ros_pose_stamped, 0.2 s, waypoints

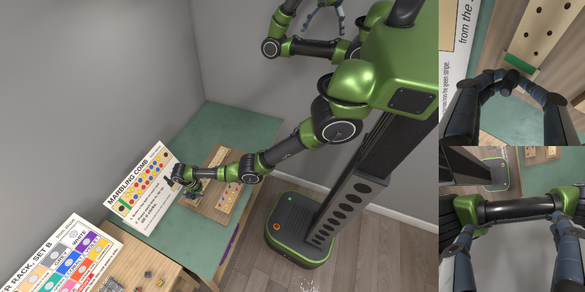R 260 -219 1526, 0 0 -100, 100 0 0, 126, tips 0 -75 146, 12 74 147, -12 74 147. L 581 443 854, 19 10 -98, -87 -45 -22, 18, tips 0 18 145, 12 -18 146, -12 -17 146. Base. Camera 77 759 1898, 42 -50 -76, -83 -55 -9
right_pose: {position: {x: 0.2596, y: -0.2185, z: 1.5258}, orientation: {x: 0.707, y: 0.707, z: -0.001, w: 0.000}}
right_gripper: {position: 0.1261}
right_thumb: {thumb_x: 0.0000, thumb_y: -0.0748, thumb_z: 0.1456}
right_index: {index_x: 0.0115, index_y: 0.0736, index_z: 0.1467}
right_middle: {middle_x: -0.0115, middle_y: 0.0736, middle_z: 0.1467}
left_pose: {position: {x: 0.5812, y: 0.4432, z: 0.8540}, orientation: {x: -0.849, y: 0.517, z: -0.058, w: 0.093}}
left_gripper: {position: 0.0184}
left_thumb: {thumb_x: 0.0000, thumb_y: 0.0180, thumb_z: 0.1449}
left_index: {index_x: 0.0115, index_y: -0.0178, index_z: 0.1462}
left_middle: {middle_x: -0.0115, middle_y: -0.0173, middle_z: 0.1463}
base: {forward: 0.0000, left: 0.0000, turn_left: 0.000}

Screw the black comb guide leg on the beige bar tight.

right_pose: {position: {x: 0.2600, y: -0.2189, z: 1.5257}, orientation: {x: 0.707, y: 0.707, z: -0.001, w: 0.000}}
left_pose: {position: {x: 0.5814, y: 0.4454, z: 0.8536}, orientation: {x: -0.432, y: 0.896, z: -0.092, w: 0.048}}
left_gripper: {position: 0.0037}
left_thumb: {thumb_x: 0.0000, thumb_y: 0.0061, thumb_z: 0.1398}
left_index: {index_x: 0.0115, index_y: -0.0092, index_z: 0.1428}
left_middle: {middle_x: -0.0115, middle_y: -0.0089, middle_z: 0.1429}
base: {forward: -0.0003, left: -0.0003, turn_left: -0.001}
